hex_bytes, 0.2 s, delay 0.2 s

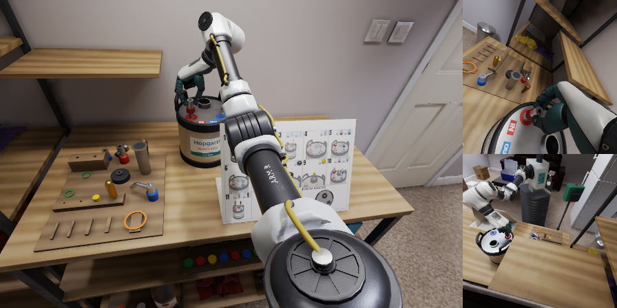R -106 356 660, -3 100 -1, -100 -3 4, 14, tips 15 32 124, 24 61 126, 7 61 125, -10 43 56, -22 41 51. Base. Head -56 38. Camera 609, 5 65 75, 100 -7 0

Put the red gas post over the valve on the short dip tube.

80580583A800800800FF0800800800800800800800800800800800800800800800800800800800800
